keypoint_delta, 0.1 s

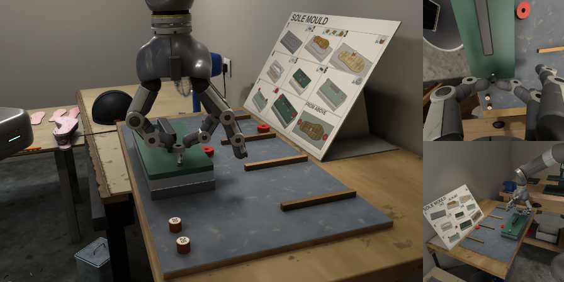R -60 235 588, 0 100 0, 99 0 12, 12, tips 0 -20 158, 30 95 176, 0 16 161, -30 95 176. Base. Camera 332, -1 36 93, 100 3 0

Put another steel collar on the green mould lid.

R501503501511500501487500498t500509495i500500500m500487493r500500500 B500500500
